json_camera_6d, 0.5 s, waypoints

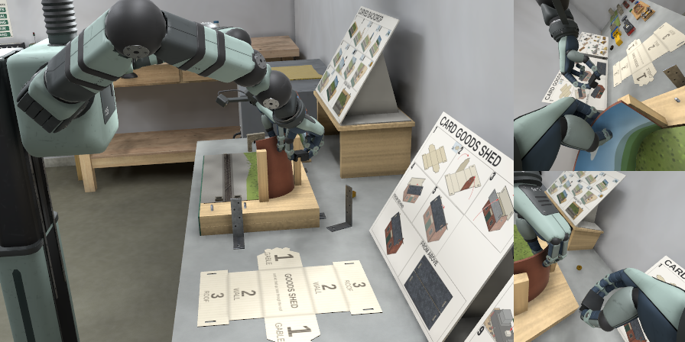R 92 -37 1232, -10 80 60, 88 -21 42, 26, tips 13 17 105, 20 56 105, 5 56 105, -9 37 47. L 54 -57 1349, 18 93 33, -61 -15 78, 0, tips 13 -32 104, 19 -44 105, 5 -42 105, -8 -31 50. Base. Camera 590, -5 -94 -35
{"right": {"position": [0.092, -0.037, 1.232], "rotation": [-0.462, -0.566, 0.682, 0.882, -0.210, 0.423], "gripper": 0.026, "thumb": [0.013, 0.017, 0.105], "index": [0.020, 0.056, 0.105], "middle": [0.005, 0.056, 0.105], "ring": [-0.009, 0.037, 0.047]}, "left": {"position": [0.054, -0.057, 1.349], "rotation": [-0.770, 0.338, -0.540, -0.612, -0.155, 0.776], "gripper": 0.000, "thumb": [0.013, -0.032, 0.104], "index": [0.019, -0.044, 0.105], "middle": [0.005, -0.042, 0.105], "ring": [-0.008, -0.031, 0.050]}, "base": [0.000, 0.000, 0.000]}

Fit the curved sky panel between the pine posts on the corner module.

{"right": {"position": [0.092, -0.038, 1.232], "rotation": [-0.462, -0.566, 0.683, 0.882, -0.210, 0.423], "gripper": 0.011, "thumb": [0.013, 0.027, 0.103], "index": [0.019, 0.051, 0.104], "middle": [0.005, 0.052, 0.104], "ring": [-0.009, 0.037, 0.047]}, "left": {"position": [0.053, -0.052, 1.351], "rotation": [-0.770, 0.338, -0.541, -0.612, -0.155, 0.775], "gripper": 0.000, "thumb": [0.014, -0.042, 0.100], "index": [0.018, -0.040, 0.103], "middle": [0.005, -0.038, 0.102], "ring": [-0.008, -0.032, 0.050]}, "base": [0.000, 0.000, 0.000]}
